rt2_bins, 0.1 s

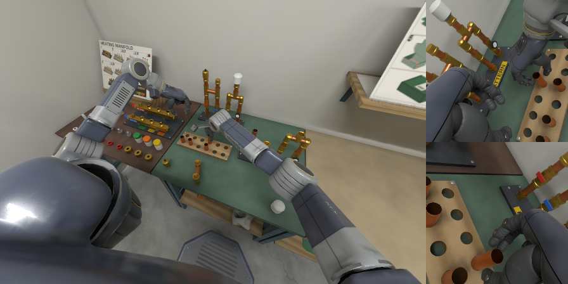R 568 234 874, 0 0 -100, 79 61 0, 31, tips 15 24 124, 24 70 125, 7 70 125, -10 40 66, -22 39 60. L 530 360 1024, 0 0 -100, -75 66 0, 31, tips 15 -24 124, 24 -70 125, 6 -70 125, -10 -41 66, -21 -39 59. Base. Head 22 51. Camera 105 31 1446, 59 23 -78, 37 -93 0

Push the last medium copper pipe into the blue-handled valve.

0 128 128 128 128 128 128 175 128 130 128 128 126 128 128 126 128 128 128 128 128 128 128 128 128 128 128 128 128 173 128 128 128 128 128 128 128 128 128 128 128 128 128 128 128 128 128 128 128 128
